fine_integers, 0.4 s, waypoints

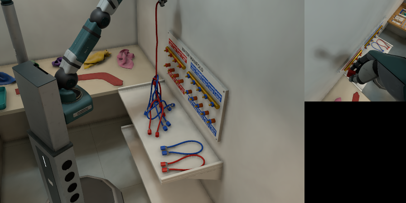R 681 -69 1462, 56 49 -67, -11 -75 -65, 15, tips 10 32 126, 22 62 127, 2 62 127. Base. Camera -600 -1247 2046, 58 56 -59, 70 -72 0
68107,-6853,146181,-23709,3984,-6705,1466,1036,3205,12557,2215,6179,12715,190,6163,12698,0,0,0

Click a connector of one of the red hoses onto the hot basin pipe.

67970,-6647,146327,-23691,3929,-6699,19,1595,6504,11246,2034,4848,12270,529,4170,11738,-6,0,1
